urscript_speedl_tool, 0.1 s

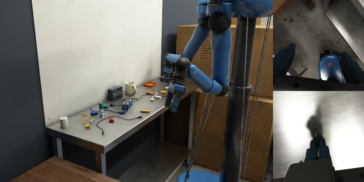R 289 594 2335, 0 100 0, 55 0 83, 7. L 173 454 1248, -26 95 -14, -17 10 98, 94. Base. Camera 606, 0 28 96, 100 0 0

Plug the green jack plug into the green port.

speedl(in_tool([-0.006, -0.004, -0.037, 0.00, 0.00, 0.00]), a=5) # right
rq_move(255) # right
speedl(in_tool([0.000, 0.000, 0.000, 0.00, 0.00, 0.00]), a=5) # left
rq_move(0) # left
set_base([0.000, 0.000, 0.00])
